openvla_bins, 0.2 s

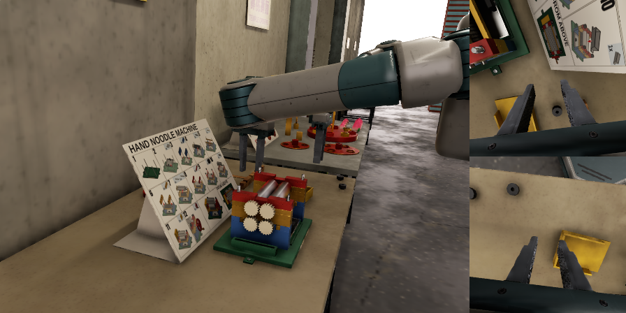R 295 6 1341, -5 96 27, -40 22 -89, 36. L 50 41 1226, -5 96 26, -84 -18 51, 46. Base. Camera 483, 5 -96 -27

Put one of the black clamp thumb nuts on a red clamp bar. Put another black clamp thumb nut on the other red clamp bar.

155 131 161 128 131 128 71 146 132 165 130 84 115 91 128 128 128
